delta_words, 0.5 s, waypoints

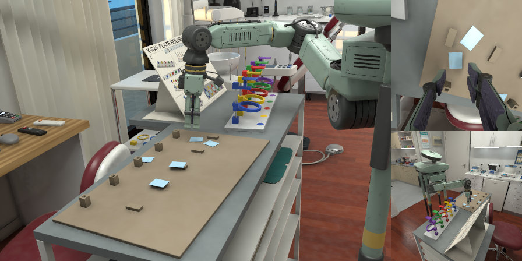R -35 394 1091, -11 99 -3, -11 -4 -99, 39. Base. Camera 468, -3 37 93, 100 7 0

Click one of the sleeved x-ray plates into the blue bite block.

R down 37 away 1 tipaway 0 B500500500
